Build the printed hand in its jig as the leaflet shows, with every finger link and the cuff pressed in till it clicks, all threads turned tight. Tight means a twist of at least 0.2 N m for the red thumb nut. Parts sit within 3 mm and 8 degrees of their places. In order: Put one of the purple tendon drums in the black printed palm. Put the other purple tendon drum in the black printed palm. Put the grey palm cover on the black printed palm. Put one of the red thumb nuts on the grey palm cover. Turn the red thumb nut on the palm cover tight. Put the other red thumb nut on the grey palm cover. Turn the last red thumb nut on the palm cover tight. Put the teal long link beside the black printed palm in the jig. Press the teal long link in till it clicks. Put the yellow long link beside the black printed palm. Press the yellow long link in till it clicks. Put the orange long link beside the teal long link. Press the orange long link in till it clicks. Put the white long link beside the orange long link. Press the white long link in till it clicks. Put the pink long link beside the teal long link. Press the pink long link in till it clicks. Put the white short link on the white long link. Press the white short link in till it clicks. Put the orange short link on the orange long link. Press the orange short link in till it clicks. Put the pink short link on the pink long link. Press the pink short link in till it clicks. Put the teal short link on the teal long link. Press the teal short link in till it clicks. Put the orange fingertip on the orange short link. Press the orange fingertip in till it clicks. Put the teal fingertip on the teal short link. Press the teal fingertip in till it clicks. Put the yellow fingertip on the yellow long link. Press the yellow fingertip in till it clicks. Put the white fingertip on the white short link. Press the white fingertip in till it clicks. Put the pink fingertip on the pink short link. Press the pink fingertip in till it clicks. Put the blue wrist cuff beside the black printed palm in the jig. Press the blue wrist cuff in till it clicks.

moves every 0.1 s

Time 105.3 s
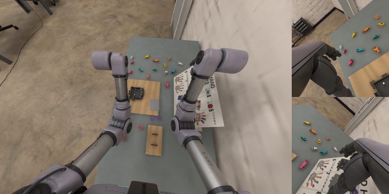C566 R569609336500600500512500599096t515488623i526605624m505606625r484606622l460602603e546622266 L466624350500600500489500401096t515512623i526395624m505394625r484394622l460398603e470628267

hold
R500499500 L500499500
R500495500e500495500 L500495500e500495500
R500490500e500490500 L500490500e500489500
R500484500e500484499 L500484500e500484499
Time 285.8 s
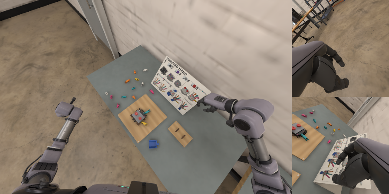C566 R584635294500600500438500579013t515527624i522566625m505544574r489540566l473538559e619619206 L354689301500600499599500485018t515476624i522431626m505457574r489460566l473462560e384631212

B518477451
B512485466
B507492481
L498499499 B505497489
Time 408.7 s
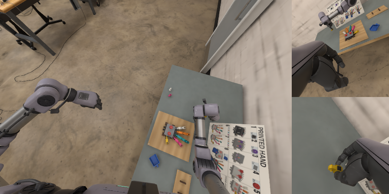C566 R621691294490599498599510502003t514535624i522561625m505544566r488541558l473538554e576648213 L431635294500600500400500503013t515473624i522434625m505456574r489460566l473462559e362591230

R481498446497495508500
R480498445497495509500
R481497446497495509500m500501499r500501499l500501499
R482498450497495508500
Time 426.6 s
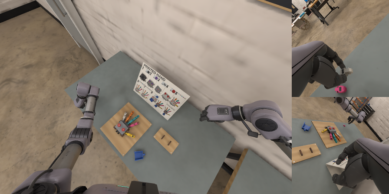C566 R584635276500600500402500520013t515527624i522567626m505544574r489540566l473538559e637587198 L376692320504600501589496546003t514466624i522439626m505456567r489460559l473462555e417638254

L520497509500548496500m500500497r500499497l500499498
L520499510500549496500
L520499512500550495500m500500497r500499498l500499498
L520498513499551495500
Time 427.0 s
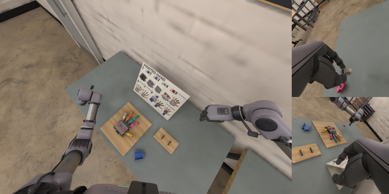C566 R584635276500600500402500520013t515527624i522567626m505544574r489540566l473538559e637587198 L384691324509599495597490476003t514466624i522439626m505456564r488459557l473461553e416643240

L521498513498551496500
L521498513497550496500t504486495m500499499r500498499l500499499
L521499512497550497500
L521499512497550497500
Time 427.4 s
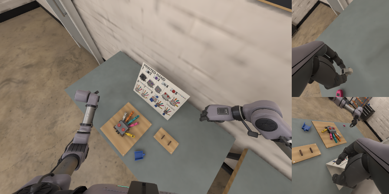C566 R584635276500600500402500520013t515527624i522567626m505544574r489540566l473538559e637587198 L393690329505599484557484419004t514466624i522439626m505455563r488457556l472460551e412643235

L521499512496550498500
L522497513496551499500
L522498513496550499500
L522498512496549500500
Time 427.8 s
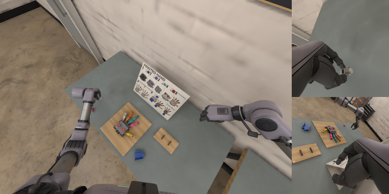C566 R584635276500600500402500520013t515527624i522567626m505544574r489540566l473538559e637587198 L402690334491597478489477403004t514466624i522439626m505455563r488457556l472460551e411641240

L522498511496549501500
L523498511496550502500
L521499509497545502500
L517499508498538502500
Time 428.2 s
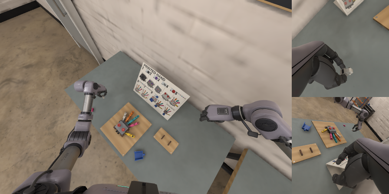C566 R584635276500600500402500520013t515527624i522567626m505544574r489540566l473538559e637587198 L410689338475596485431472433004t514466624i522439626m505455563r488457556l472460551e415639250

L512499505499527502500
L508499503499517501500
L503500501499508501500
hold
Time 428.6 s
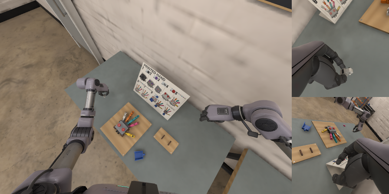C566 R584635276500600500402500520013t515527624i522567626m505544574r489540566l473538559e637587198 L413689339470595490419470450004t514466624i522439626m505455563r488457556l472460551e419637255

hold
L500500500
hold
hold
hold
L499500500
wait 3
B497501497
B491503488
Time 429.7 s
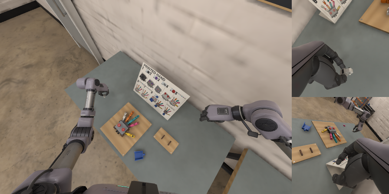C566 R584635276500600500402500520013t515527624i522567626m505544574r489540566l473538559e637587198 L413689339470595490419470450004t514466624i522439626m505455563r488457556l472460551e418637255

L500500498t505486496i499515494l500500499 B481507476
B470511462
B461515450
B453519440
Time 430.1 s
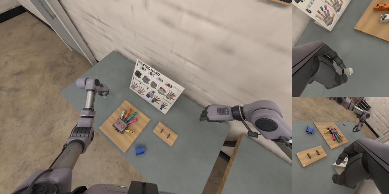C566 R584635276500600500402500520013t515527624i522567626m505544574r489540566l473538559e637587198 L413688339470595490419470450004t515467624i522440625m505455563r488457556l472460551e418637255

B448522433
B444524427
B442525423
B440525421
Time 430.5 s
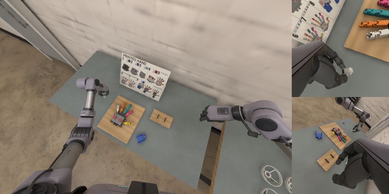C566 R584635276500600500402500520013t515527624i522567626m505544574r489540566l473538559e637587198 L413689339470595490419469450004t516467624i522440625m505455563r488457556l472460550e418637255

B441525423
B444523427
B450521435
B457518443
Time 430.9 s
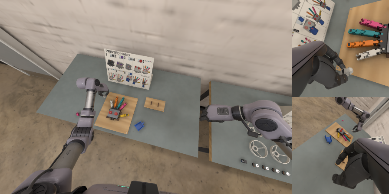C566 R584635276500600500402500520013t515527624i522567626m505544574r489540566l473538559e637586198 L413689339470595490419469450004t516467624i522440625m505455563r488457556l472460550e419637256

Lt502485496i499514495 B465514454
L500499502501500499500 B472510464
L500500501 B482506477
hold
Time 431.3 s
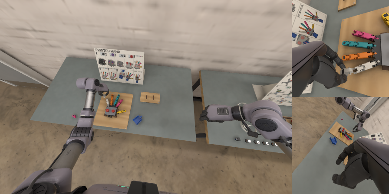C566 R584635276500600500402500520013t515527624i522567626m505544574r489540566l473538559e637586198 L413689339471595490419470450004t515466625i522440625m505455563r488457556l472460550e418637256

hold
hold
hold
hold
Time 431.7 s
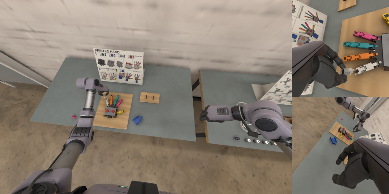C566 R584635276500600500402500520013t515527624i522567626m505544574r489540566l473538559e637587198 L413689339471595491419470450004t515466625i522440626m505455563r488457556l472460550e418637255

hold
hold
L501508500
L502517501
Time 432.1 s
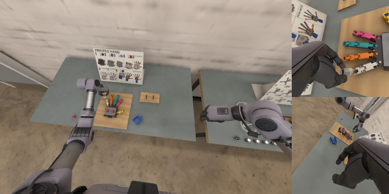C566 R584635276500600500402500520013t515527624i522567626m505544574r489540566l473538559e637587198 L413691339471595491419470450004t515466625i522440626m505455563r488457556l472460550e418637255

L502521501
L501518501500501500500
L501511500
L501504500
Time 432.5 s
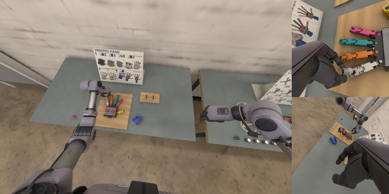C566 R584635276500600500402500520013t515527624i522567626m505544574r489540566l473538559e637587198 L413697339471595491418470451004t515466625i522440626m505455563r488457556l472460550e421637256

hold
hold
L499500500500498501500
L497501499501496501500
L497501499501495501500
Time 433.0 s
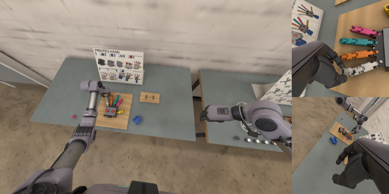C566 R584635276500600500402500520013t515527624i522567626m505544574r489540566l473538559e637587198 L413697339470595490420470448004t515466625i522440626m505455563r488457556l472460550e421638256

L497501499501495501500
L498503500
L499505499
L500504500
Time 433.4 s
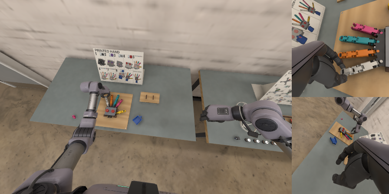C566 R584635276500600500402500520013t515527624i522567626m505544574r489540566l473538559e637587198 L412698339470595490423470444004t515466625i522440626m505455563r488457556l472460550e420638255

L501502500
L502501501501500499500
L501501500501499497500
L499502499503500492500
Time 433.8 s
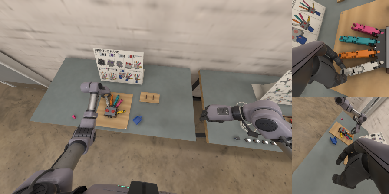C566 R584635276500600500402500520013t515527624i522567626m505544574r489540566l473538559e637587198 L413699339472595490422471444004t514466625i522440625m505455563r488457556l472460550e420638254

L496503499505500486500
L494504498506500483500
L494504498506500483500
L496505499504500488500
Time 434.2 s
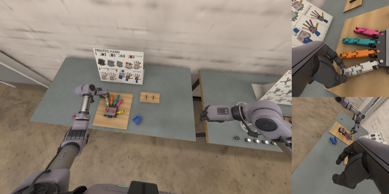C566 R584635276500600500402500520013t515527624i522567626m505544574r489540566l473538559e637587198 L412701339490599497419490443004t514466625i522440626m505455563r488457556l472460550e411637252

L497505499502499493500
L499503500501499497500
hold
hold
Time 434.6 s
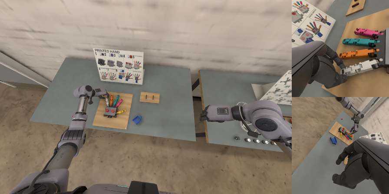C566 R584635276500600500402500520013t515527624i522567626m505544574r489540566l473538559e637587198 L411702339499600500418499442004t514466625i522440626m505455563r488457556l472460550e409636251

Lt503489496i499511496
Lt501496499i500504499
Lt500501500i500499500
hold
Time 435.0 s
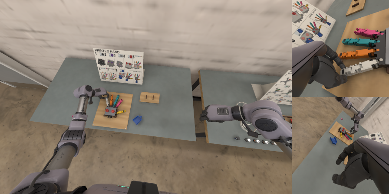C566 R584635276500600500402500520013t515527624i522567626m505544574r489540566l473538559e637587198 L411702339499600500418499442006t514467625i522439626m505455563r488457556l472460550e409636251

Lt500501500i500499500
Lt500501500
Lt500503500i500497500
Lt501506500i501494500m500501503r500501503l500501503
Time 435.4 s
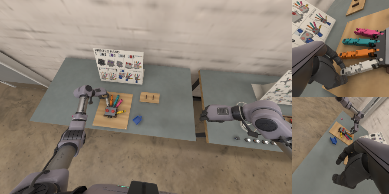C566 R584635276500600500402500520013t515527624i522567626m505544574r489540566l473538559e637587198 L411702339499600500418499442008t514469625i522437626m505455563r488457556l472460550e409636251

Lt501505500i501496500m500501507r500503506l500501504
Li500499500m500502507r500503506l500501505
L500499500m500501507r500502506l500501505
L500495500t500499500m500500505r500500505l500501504
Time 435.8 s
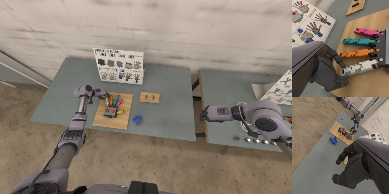C566 R584635276500600500402500520013t515527624i522567626m505544574r489540566l473538559e637587198 L411702339499600500418499442014t515474625i522434626m505457570r489460562l473461556e409636251

L499491499499501502500l500501504
L498489495494503508500m500499502r500500502
L497490491490504514500
L497492491489504515500
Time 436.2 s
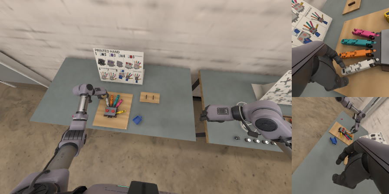C566 R584635276500600500402500520013t515527624i522567626m505544574r489540566l473538559e637587198 L410698337489599493417487445013t515473625i522434626m505457574r489460566l473462560e411636252

L497495492491503513500
L498500495
L500504498498501503500
L501508500
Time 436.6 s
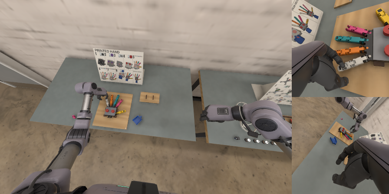C566 R584635276500600500402500520013t515527624i522567626m505544574r489540566l473538559e637587198 L409698334477596486418473449013t515473625i522434626m505456574r489460566l473462560e414637253

L502510501
L502512500
L501514499i501494502
L500514498i501490503
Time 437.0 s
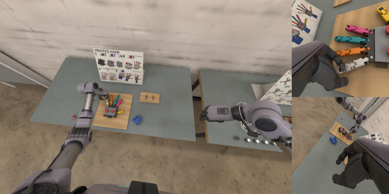C566 R584635276500600500402500520013t515527624i522567626m505544574r489540566l473538559e637587198 L410700335477596486418473450008t515473625i521444622m505456574r489460566l473462560e416637255

L498513497i501486504
Li502482505
L496511496i502478506
Li502475507
Li502473507
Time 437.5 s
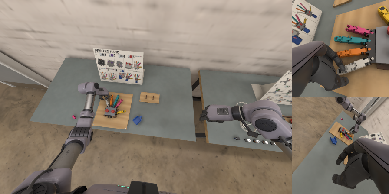C566 R584635276500600500402500520013t515527624i522567626m505544574r489540566l473538559e637587198 L411701335477596486418473450007t515473625i521446621m505456574r489460566l473462560e417637255

L495509496i503470507
L493498495i503468507
L491487494i503467506
L491485494501498500500i503471503
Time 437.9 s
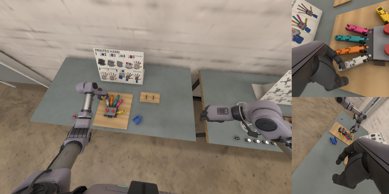C566 R584635276500600500402500520013t515527624i522567626m505544574r489540566l473538559e637587198 L408697334476596485418472450016t515473625i523427627m505456574r489460566l473462560e415637254

L489487492501497499500i502485500
L475490485501494497500t500503499i499508499
L463491478502492496500t500504500i499517499
L454495473504490495500t500503500i499517499
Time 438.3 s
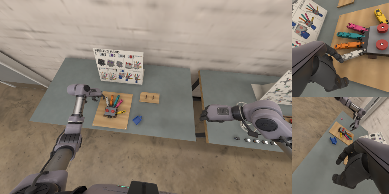C566 R584635276500600500402500520013t515527624i522567626m505544574r489540566l473538559e637587198 L399693329481597486422476443021t515475624i523421627m505456574r489460566l473462560e403635245

L452499470504489495500i499510499
L451501470504489495500
L451501470504489495500
L450501470505489495500
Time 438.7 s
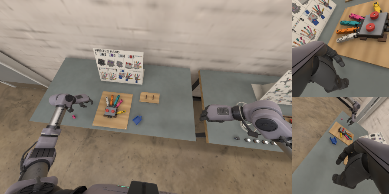C566 R584635276500600500402500520013t515527624i522567626m505544574r489540566l473538559e637587198 L379693316489599489430485430018t515476625i522431626m505456574r489460566l473462560e381624229

L452501470505489496500
L451501470505489496500
L451501470505489496500
L455501473505490496500
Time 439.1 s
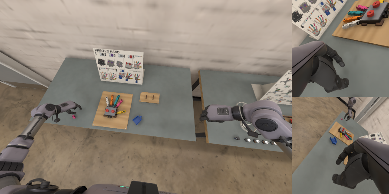C566 R584635276500600500402500520013t515527624i522567626m505544574r489540566l473538559e637587198 L359693304496600495442494419017t515476625i522431626m505456574r489460566l473462560e367606220

L464501477504492497500
L475501484503494498500
L485501490502496499500
L494501495
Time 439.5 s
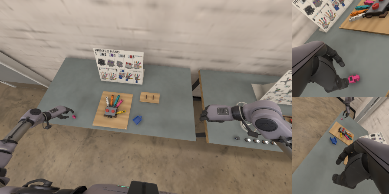C566 R584635276500600500402500520013t515527624i522567626m505544574r489540566l473538559e637587198 L347693297499600500450500414017t515476625i522431626m505456574r489460566l473462560e363599218

L498500498
hold
hold
L500508500
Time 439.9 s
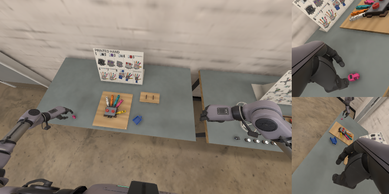C566 R584635276500600500402500520013t515527624i522567626m505544574r489540566l473538559e637587198 L347693297500600500450500413017t515476625i522431626m505456574r489460566l473462560e363598218

L500517500
L501524500
L500525501t500498500i500503500
L500519501t500495500i499507500
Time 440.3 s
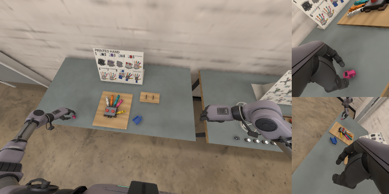C566 R584635276500600500402500520013t515527624i522567626m505544574r489540566l473538559e637587198 L346700297500600500450500414017t515476625i522431626m505456574r489460566l473462560e369609220

L500512500
Lt500495500i499507500
Lt500495500i499507500
L500500500t500495500i499507500
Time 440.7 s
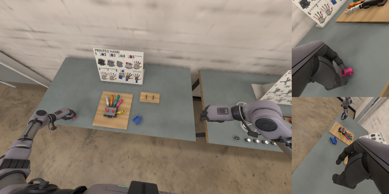C566 R584635276500600500402500520013t515527624i522567626m505544574r489540566l473538559e637587198 L346705297500600500450500413007t515470625i522440626m505456574r489460566l473462560e371612222

Lt500499499i500503499
Lt501493498i500507497m500500499l500500499
Lt501488496i499512495m500500497r500500497l500500497
Lt502484495i499515494
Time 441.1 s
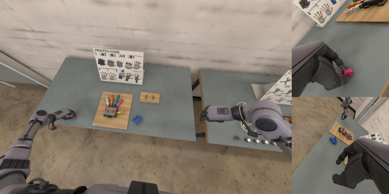C566 R584635276500600500402500520013t515527624i522567626m505544574r489540566l473538559e637587198 L346705297500600500450500413006t514469624i521442626m505456573r489460565l473462559e371612222

L500498500m500500497r500500497
L500489500i499515494m500500497r500500497l500500498
L502479501499501500500m500500497l500500498
L510472505499504500500m500500497r500500497l500500498
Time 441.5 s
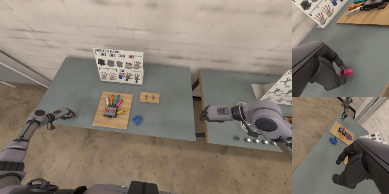C566 R584635276500600500402500520013t515527624i522567626m505544574r489540566l473538559e637587198 L347700297499600500449499414004t514468624i521442626m505456569r489460561l473462556e368608220

L522471509499508501500m500500497r500499497l500500498
L536481514498513502500
L547491518497518502500t504486496m500500497r500499497l500499498
L555498521497520503500
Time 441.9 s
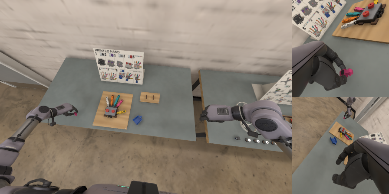C566 R584635276500600500402500520013t515527624i522567626m505544574r489540566l473538559e637587198 L360692302497600497435496424004t514468624i521442626m505456566r488459558l473462554e366604219

L555499521498520504500
L554499520498520504500m500499498r500499499l500499498
L553500521498521504500
L554500521498521504500
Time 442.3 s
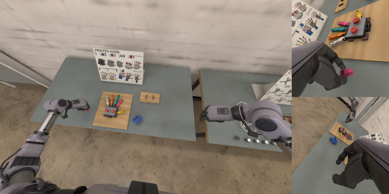C566 R584635276500600500402500520013t515527624i522567626m505544574r489540566l473538559e637587198 L383692311489599496416489447005t514468624i521442626m505455563r488458556l472461551e377621225

L555500521499521504500
L556499521499521504500
L554500520499520505500
L554500520500520505500
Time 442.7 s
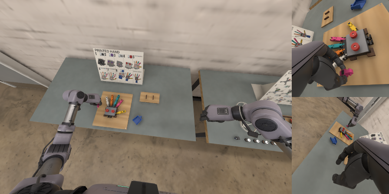C566 R584635276500600500402500520013t515527624i522567626m505544574r489540566l473538559e637587198 L405692319483598499405483474005t514468624i521442626m505455563r488458556l472461551e398636237

L556500520500521505500
L556500520500521505500
L555500520501520505500
L553500519501520505500
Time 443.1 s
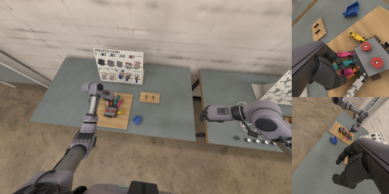C566 R584635276501600500402501520013t515527624i522567626m505544574r489540566l473538559e637587198 L429692328477597507403476504005t514468624i521442626m505455563r488458556l472461551e424642250

L552500519501520504500
L547504517502518504500
L537510513502514503500
L523515507501509502500
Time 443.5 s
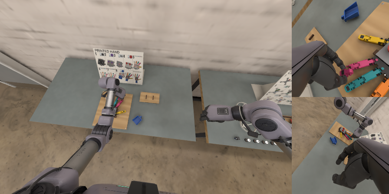C566 R584635276501600500402500520013t515527624i522567626m505544574r489540566l473538559e637587198 L448693335474595515408471528005t514468624i521442626m505455563r488458556l472461551e444639259

L510514504
L502509501
L500504500500500500500
hold
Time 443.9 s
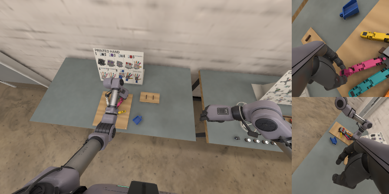C566 R584635276500600500402500520013t515527624i522567626m505544574r489540566l473538559e637587198 L451697336474595516410470531005t514468624i521442626m505455563r488458556l472461551e447638260

hold
L500500499501499499500t505486496r500499500l500499500
L501500498501498499500
L502501498501498498500
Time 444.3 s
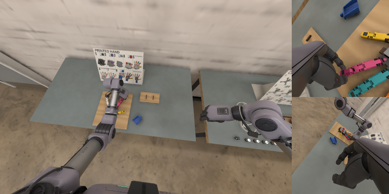C566 R584635276500600500402500520013t515527624i522567626m505544574r489540566l473538559e637587198 L451697336475595517409471529005t515469624i521442626m505455563r488457556l472460551e447639259

L502501499500498498500
L501502500500498499500
L500503500
L500504500
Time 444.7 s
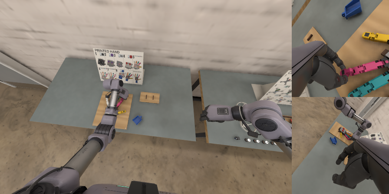C566 R584635276500600500402500520013t515527624i522567626m505544574r489540566l473538559e637587198 L451698335476596516408472527005t516469624i521442626m505455563r488457556l472460551e446639259

L500503500
L501501499500500499500
L502501499498500497500
L500502500495500492500
